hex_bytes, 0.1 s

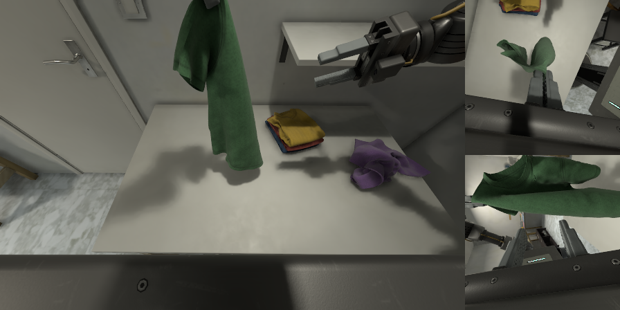R 182 175 333, -95 32 1, 31 92 25, 50. L -33 63 335, 32 95 4, 13 0 -99, 3. Base. Head 0 54. Camera 573, 0 81 58, 100 0 0

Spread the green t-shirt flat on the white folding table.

7DF8427C983D8017388AF7FB7EE7EC8097C97E8F54800800800800800
